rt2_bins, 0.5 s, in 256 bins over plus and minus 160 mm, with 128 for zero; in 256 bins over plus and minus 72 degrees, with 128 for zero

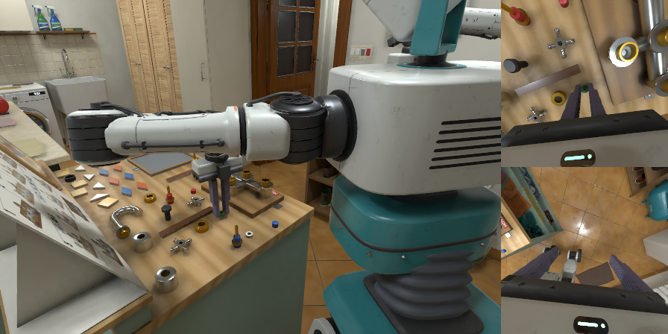R 384 -216 260, 0 0 -100, 0 -100 0, 128. L 323 354 24, 0 0 -100, 38 -93 0, 19. Base. Camera -369 388 481, 89 -16 -42, -18 -98 -2

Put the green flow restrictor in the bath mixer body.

0 128 128 128 128 128 128 0 169 97 186 130 124 128 233 128 128 128
